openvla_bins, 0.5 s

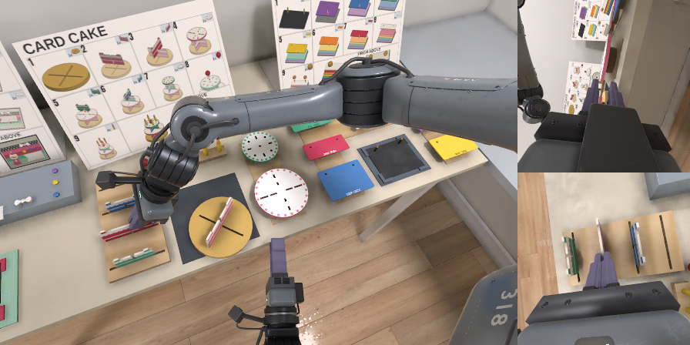R -257 103 621, -55 58 61, -36 -82 45, 3. L 40 159 637, -2 -86 50, -5 50 86, 20. Base. Camera 646, 5 -50 -86

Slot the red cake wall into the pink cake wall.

150 112 100 127 139 147 1 128 128 128 128 128 128 54 128 128 128
